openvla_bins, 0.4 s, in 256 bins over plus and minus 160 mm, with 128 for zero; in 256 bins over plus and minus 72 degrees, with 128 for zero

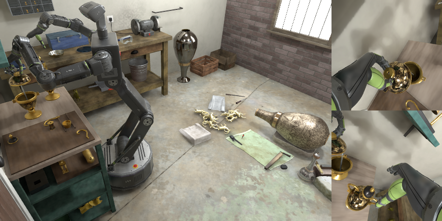R -931 -451 1632, -12 84 53, -93 9 -35, 96, tips 15 -12 123, 21 106 124, 4 106 125, -13 107 122, -28 104 102. L -930 -236 1427, 1 82 57, 99 -7 9, 32, tips 15 -24 124, 24 -71 125, 7 -71 125, -10 -42 56, -22 -42 51. Base. Camera 1785, 0 -82 -58

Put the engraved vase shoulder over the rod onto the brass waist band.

128 128 128 128 128 128 255 128 128 128 128 128 128 128 128 128 128 128 128 128 128 128 105 121 159 128 128 128 45 128 128 128 128 128 128 128 128 128 128 128 128 128 128 128 128 128 128
